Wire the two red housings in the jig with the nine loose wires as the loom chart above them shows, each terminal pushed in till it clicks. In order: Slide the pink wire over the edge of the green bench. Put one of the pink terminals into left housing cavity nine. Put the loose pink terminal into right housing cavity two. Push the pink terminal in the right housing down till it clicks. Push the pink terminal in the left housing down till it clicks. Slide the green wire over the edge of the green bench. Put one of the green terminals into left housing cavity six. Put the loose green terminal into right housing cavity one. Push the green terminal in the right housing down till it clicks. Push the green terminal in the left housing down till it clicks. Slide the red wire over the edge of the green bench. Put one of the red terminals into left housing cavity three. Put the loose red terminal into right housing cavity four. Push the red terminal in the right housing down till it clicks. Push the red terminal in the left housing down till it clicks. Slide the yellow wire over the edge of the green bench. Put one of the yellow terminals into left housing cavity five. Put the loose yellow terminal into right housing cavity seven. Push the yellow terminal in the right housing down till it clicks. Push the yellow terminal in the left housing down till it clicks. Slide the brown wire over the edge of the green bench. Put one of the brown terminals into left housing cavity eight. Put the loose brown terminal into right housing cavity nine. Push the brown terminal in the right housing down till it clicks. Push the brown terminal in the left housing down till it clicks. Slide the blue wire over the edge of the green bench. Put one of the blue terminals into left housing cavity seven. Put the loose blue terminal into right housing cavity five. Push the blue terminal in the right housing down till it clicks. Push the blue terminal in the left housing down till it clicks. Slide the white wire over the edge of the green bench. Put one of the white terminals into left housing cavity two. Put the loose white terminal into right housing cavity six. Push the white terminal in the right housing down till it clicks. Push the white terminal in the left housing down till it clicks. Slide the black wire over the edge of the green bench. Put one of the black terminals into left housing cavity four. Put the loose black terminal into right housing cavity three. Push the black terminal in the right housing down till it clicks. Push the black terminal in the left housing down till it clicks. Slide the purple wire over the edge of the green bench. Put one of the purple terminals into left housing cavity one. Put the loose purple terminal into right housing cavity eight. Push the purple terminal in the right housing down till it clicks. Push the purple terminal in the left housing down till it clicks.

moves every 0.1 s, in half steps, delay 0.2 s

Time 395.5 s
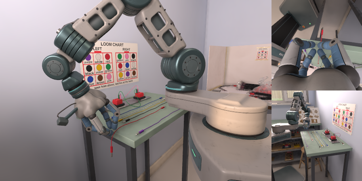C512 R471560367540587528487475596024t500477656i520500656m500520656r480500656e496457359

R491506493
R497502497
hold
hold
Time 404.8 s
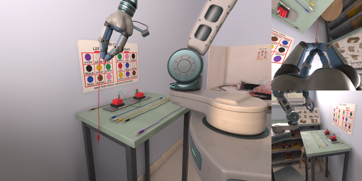C512 R473499396453588500441469425002t500490658i510500660m500511660r490500661e570446370

R515566582499476492500
R510554590501478491500
R504544597502480493500
R499532601502482493500
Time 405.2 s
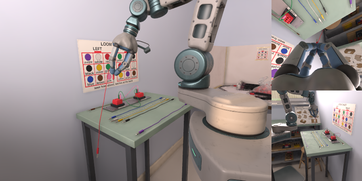C512 R477514413459591492454472416002t500490658i510500660m500511660r490500661e560441380

R494520605502484493500
R490514606502484495500
R489512604500484496500
R489516596500486496500
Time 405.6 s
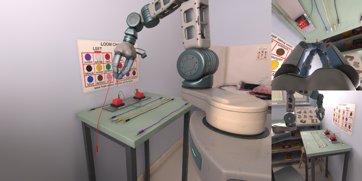C512 R476519435465593487464474410002t500490658i510500660m500511660r490500661e547442398

R484524583501490497500
R480526556501494497500
R483524530
R489514510
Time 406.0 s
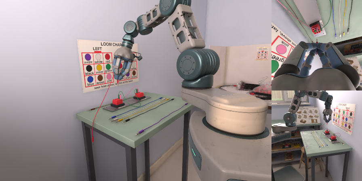C512 R473524454470594484471475407002t500490658i510500660m500511660r490500661e538449414

R496504501
hold
hold
hold
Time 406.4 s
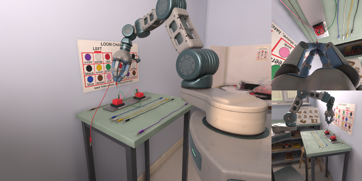C512 R472526454470594485471475407002t500490658i510500660m500511660r490500661e537450416

hold
hold
R500500500
hold
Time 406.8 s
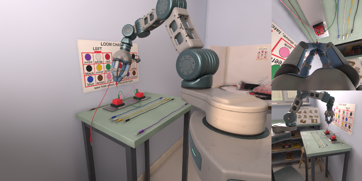C512 R472526454469594485471475407002t500490658i510500660m500511660r490500661e537450415

hold
hold
hold
hold
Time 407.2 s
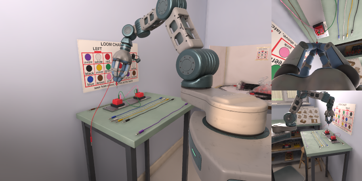C512 R472526454469594485471475407002t500490658i510500660m500511660r490500661e537450416

hold
hold
hold
hold
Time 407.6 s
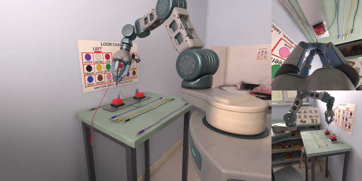C512 R472526454469594485471475407002t500490658i510500660m500511660r490500661e537450416

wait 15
R498502501
R492514507493500492500
R487528511486500486500
R489544510490500489500
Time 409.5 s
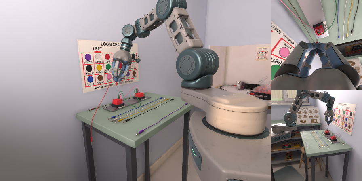C512 R471526454470594484471475408002t500490658i510500660m500511660r490500661e535452418

R499550503
R506542498
R504536499
R501528497
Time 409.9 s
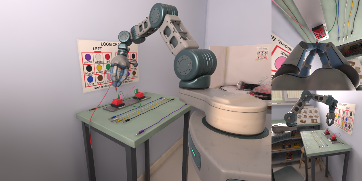C512 R470535456476595478469471409002t500490658i510500660m500511660r490500661e531456422

R501520497502500499500
R502516499
R502514499
R502508499
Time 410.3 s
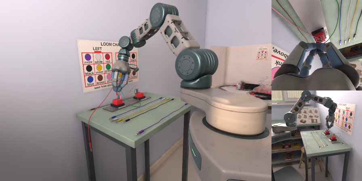C512 R471541455476595479469472409002t500490658i510500660m500511660r490500661e531456422

R500502500
hold
hold
hold
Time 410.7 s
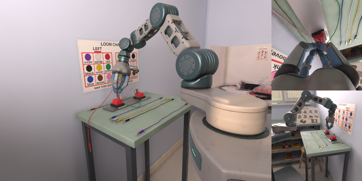C512 R471543455476595479469472409002t500490658i510500660m500511660r490500661e531456422

hold
hold
hold
hold
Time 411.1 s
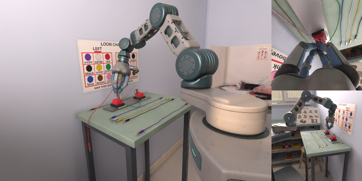C512 R471543455476595479469472409002t500490658i510500660m500511660r490500661e531456422

hold
hold
hold
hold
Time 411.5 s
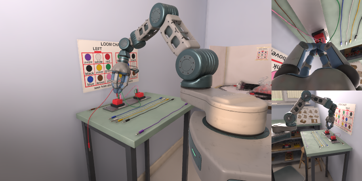C512 R471543455476595479469472409002t500490658i510500660m500511660r490500661e531456422

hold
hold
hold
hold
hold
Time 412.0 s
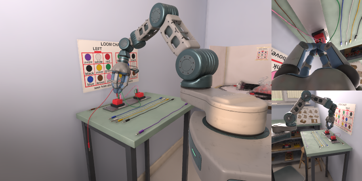C512 R471543455476595479469472409002t500490658i510500660m500511660r490500661e531456422

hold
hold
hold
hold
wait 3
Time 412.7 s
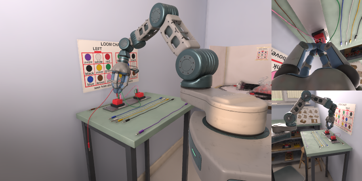C512 R471543455476595479469472409002t500490658i510500660m500511660r490500661e531456422

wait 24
R503504497
R505508496
R503512497
R501514497i487500493
Rt500503497i493500495m500492494r508500494
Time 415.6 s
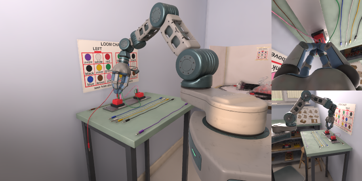C512 R471544455476595479469472409002t500490658i510500660m500511660r490500661e531456422

Rt500494498i505500497m500504496r496500496
Rt500488499i513500498m500511497r488500497
Rt500488500i515500499m500512498r487500498
Ri516500501r489500499
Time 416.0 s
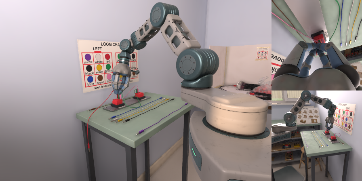C512 R471545455476595479469472409008t500487657i510500657m500513658r488500659e531456422

Ri515500502r495500500
Ri511500502
R500498500i509500502
R500496500
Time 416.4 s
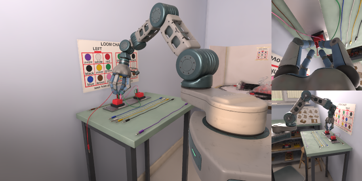C512 R471545455476595479469472409028t500476657i524500656m500524657r476500657e531456422

R500494500i504500502
Rm500499500
Ri501500501
R500498500i499500501
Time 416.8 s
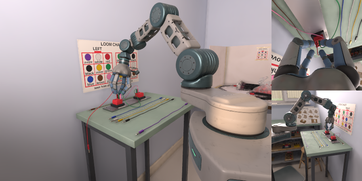C512 R471544455476595479469472409029t500476657i529500658m500524657r476500657e531456422

Ri498500501
Ri498500501
Ri498500500
R499500498i498500500
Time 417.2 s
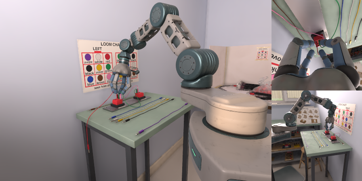C512 R471544455476595479469472409028t500476657i527500659m500523657r476500657e531456422

Ri497500499
hold
Ri497500499
Ri497500499
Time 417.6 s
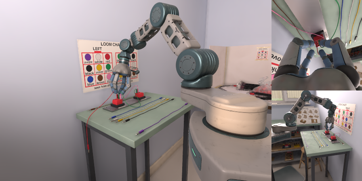C512 R471544455476595479469472409028t500476657i525500658m500523657r476500657e531456422

hold
Ri497500499
R500492500
R500474500
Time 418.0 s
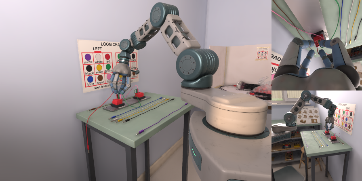C512 R471544455476595479469472409028t500476657i524500658m500523657r476500657e531456422

R501454497500504500500
R498438490501510502500
R491440469501524504500i501500500
R479460437504546505500
